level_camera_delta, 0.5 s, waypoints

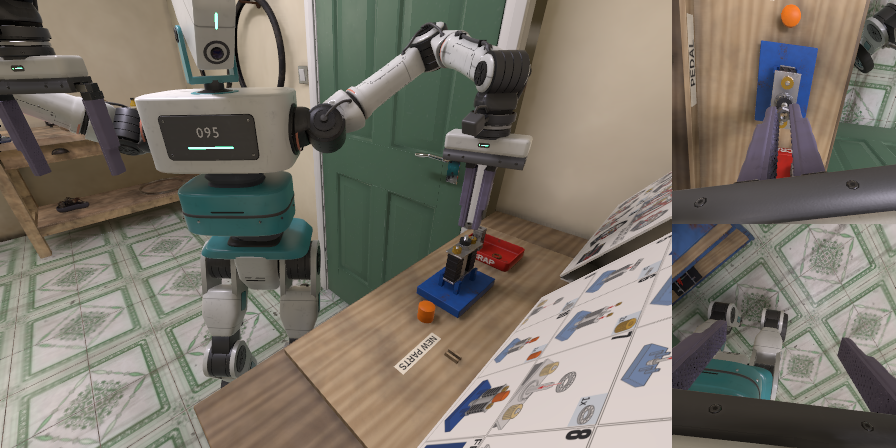R -446 151 504, 0 100 0, -100 0 6, 128. L 255 282 524, 0 100 0, -83 0 56, 13. Camera 1309, -1 48 88, 100 2 0

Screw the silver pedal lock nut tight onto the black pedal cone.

R500500500 L500526500500500500487
